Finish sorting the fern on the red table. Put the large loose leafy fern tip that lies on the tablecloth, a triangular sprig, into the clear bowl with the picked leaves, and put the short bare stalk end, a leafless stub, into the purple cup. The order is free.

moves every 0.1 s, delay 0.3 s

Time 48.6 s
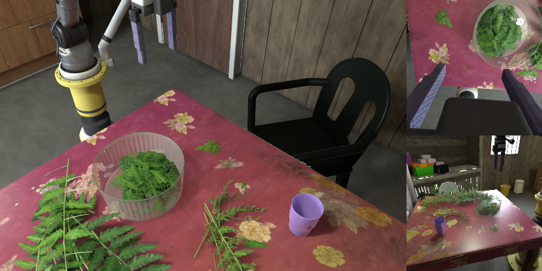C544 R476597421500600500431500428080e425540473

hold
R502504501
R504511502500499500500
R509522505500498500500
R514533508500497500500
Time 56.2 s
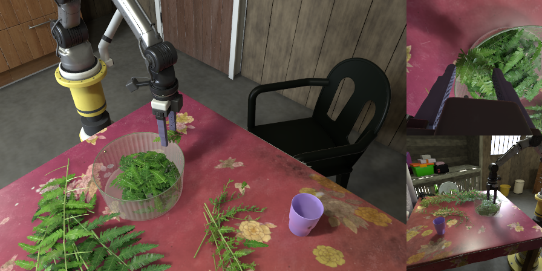C544 R476657413500600501471501404051e436555459

R477523482500499500500
R486521488
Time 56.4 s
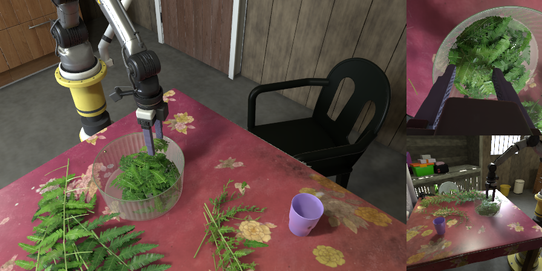C544 R468659406501600500475500403051e432555455

R494518494
R498512498
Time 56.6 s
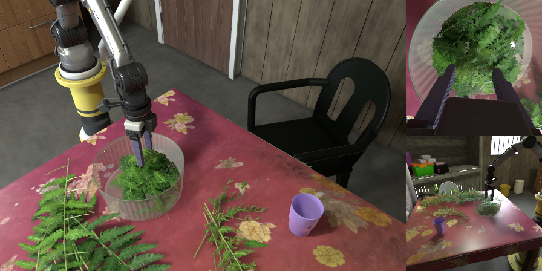C544 R462664401500600500477500403051e430557451

R500506500
hold
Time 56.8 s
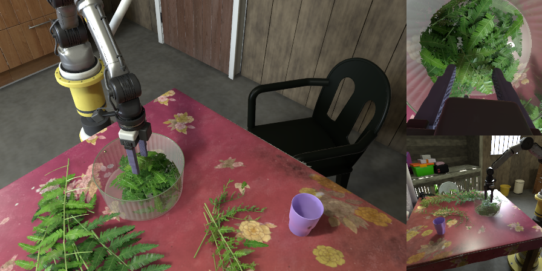C544 R459668399500600500477501403051e429559448

hold
R500500500
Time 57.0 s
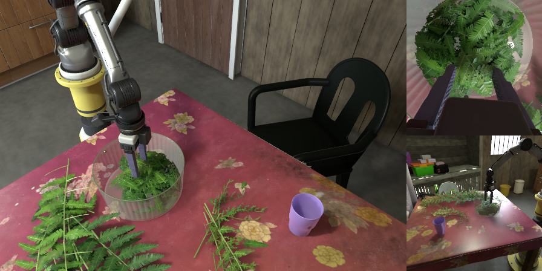C544 R459670399500600500477500403051e429561447

hold
R500500500500500500516
hold
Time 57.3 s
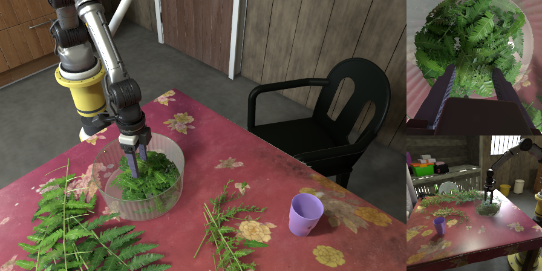C544 R459671399500600500477500403051e429561447

hold
hold
R500499500
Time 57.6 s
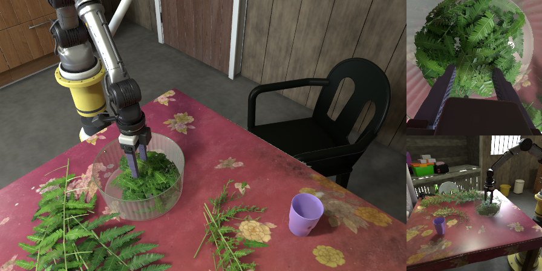C544 R459671399500600500477500403052e429561447

R500493501
R500485504
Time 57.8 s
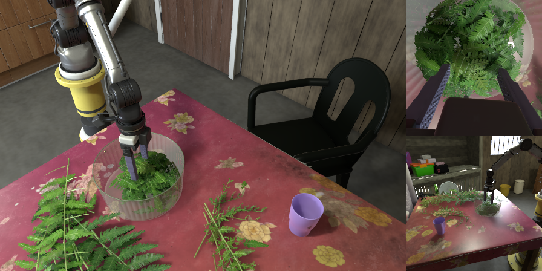C544 R459671399500600500477500403067e429561447

R498477514500498500500
R496472526500497500500
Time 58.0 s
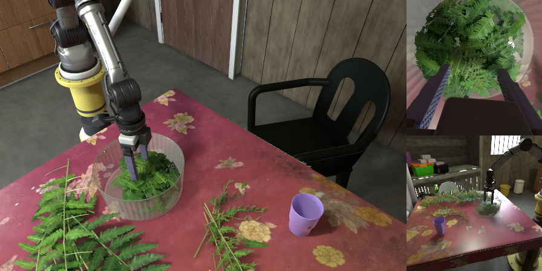C544 R459671399500600500477500403067e429561447

R494476537500495500500
R493484545500494500500
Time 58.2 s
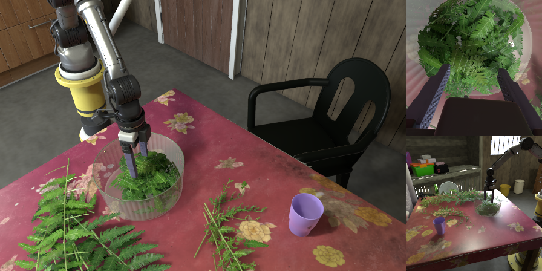C544 R459667400500600500477500403067e429559448

R492492548500493501500
R492497549501492501500
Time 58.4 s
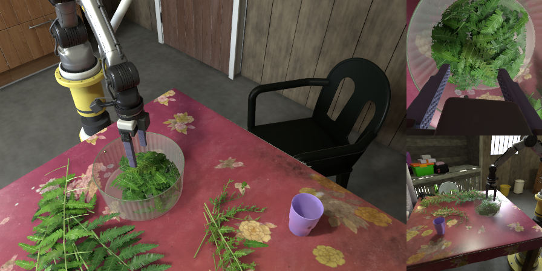C544 R458661405500600500479500402067e426554454

R492502549501492500500
R492506548501492500500
